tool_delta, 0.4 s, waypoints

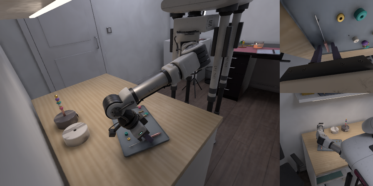R -6 436 413, 45 87 20, -44 2 90, 30. Base. Camera 458, -5 48 88, 100 9 0

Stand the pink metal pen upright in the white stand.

R500500500500500500470 B500500500
